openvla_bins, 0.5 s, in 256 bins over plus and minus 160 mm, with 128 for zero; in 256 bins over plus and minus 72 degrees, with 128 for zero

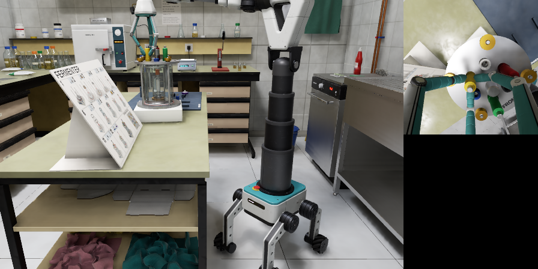R -221 -334 1243, 1 95 30, 94 -11 32, 14, tips 0 -15 198, 12 6 197, -11 6 198. Base. Camera 1157, 0 -95 -30

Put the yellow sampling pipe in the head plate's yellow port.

128 128 129 128 128 128 28 128 122 130 136 133 131 120 133 131 128 128 128
